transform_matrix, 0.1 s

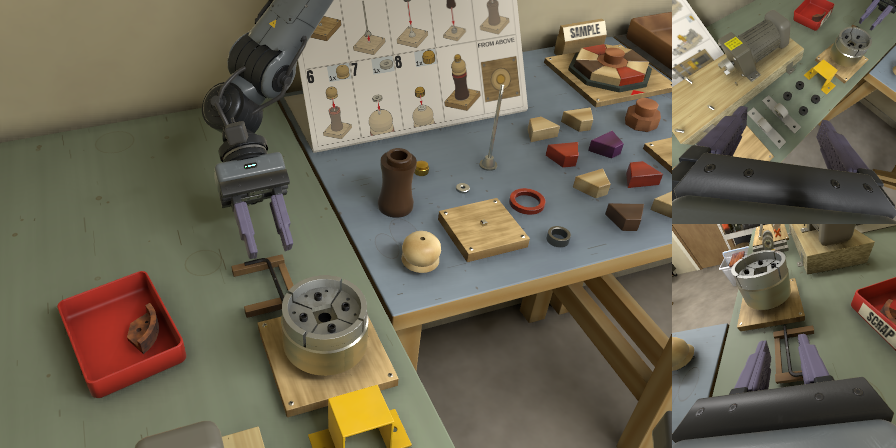R 478 -433 58, 35 80 -50, 92 -40 0, 38. L 611 88 214, 25 -65 -72, -96 -25 -11, 94. Base. Camera 877 140 705, -50 -55 -66, -74 67 0
right matrix: 0.196 0.917 0.347 0.478 0.455 -0.398 0.796 -0.433 0.869 0.002 -0.496 0.058; gripper: 0.038
left matrix: 0.109 -0.963 0.248 0.611 -0.718 -0.249 -0.650 0.088 0.688 -0.107 -0.718 0.214; gripper: 0.094
base: 0.000 0.000 0.000

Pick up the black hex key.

right matrix: 0.197 0.917 0.348 0.480 0.455 -0.400 0.796 -0.432 0.868 0.002 -0.496 0.047; gripper: 0.015
left matrix: 0.109 -0.963 0.248 0.611 -0.718 -0.249 -0.651 0.088 0.688 -0.107 -0.718 0.214
